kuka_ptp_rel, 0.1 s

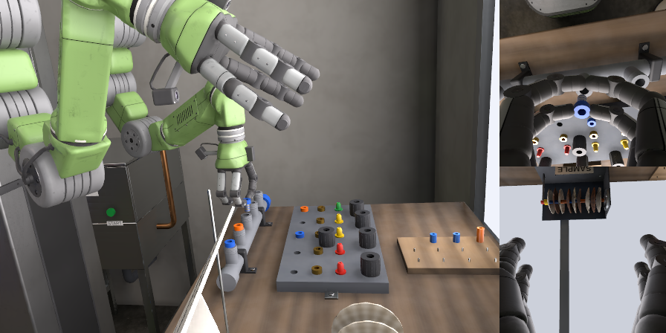R joints 30 -7 58 97 65 -119 -65, 568 -362 367, 82 0 -57, 0 100 0, 126, tips 18 -74 147, 18 74 147, -18 74 147, -18 -74 147. L joints -24 -26 54 89 113 157 37, 377 63 83, 0 0 -100, 17 99 0, 0, tips 18 9 130, 18 -4 130, -18 -16 130, -18 15 130. Torso joints 731. Base. Camera 613 -794 409, -22 94 -26, 97 20 -10

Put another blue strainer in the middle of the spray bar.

L: PTP_REL {A1 0.00, A2 -0.25, A3 -0.14, A4 0.35, A5 0.10, A6 -0.11, A7 0.10}
